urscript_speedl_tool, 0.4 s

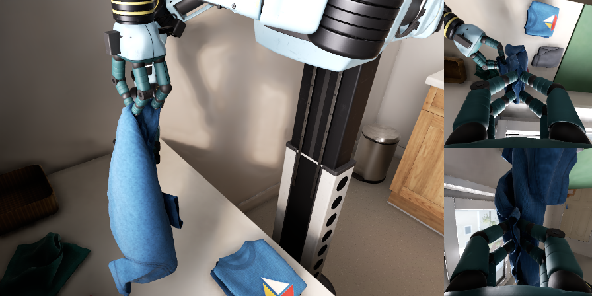R -166 412 541, 5 20 -98, 99 9 7, 0, tips 19 -10 129, 19 6 127, -19 8 128, -19 -7 128. L -125 257 506, 0 100 -4, 70 -3 -71, 0, tips 18 9 128, 19 -7 128, -19 -9 129, -19 7 128. Base. Camera 759, 1 56 83, 100 -3 0

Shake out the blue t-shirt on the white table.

speedl(in_tool([-0.006, -0.018, -0.074, -0.07, 0.38, -0.19]), a=5) # right
rq_move(255) # right
set_thumb([0.000, 0.000, 0.000]) # right
set_index([0.000, 0.000, 0.000]) # right
set_middle([0.000, -0.003, 0.000]) # right
set_ring([0.000, 0.000, 0.000]) # right
speedl(in_tool([0.011, -0.015, 0.005, -0.05, -0.08, 0.53]), a=5) # left
rq_move(255) # left
set_thumb([0.000, 0.000, 0.000]) # left
set_index([0.000, 0.000, 0.000]) # left
set_middle([0.000, 0.000, 0.000]) # left
set_ring([0.000, 0.000, 0.000]) # left
set_base([0.000, 0.000, 0.000])
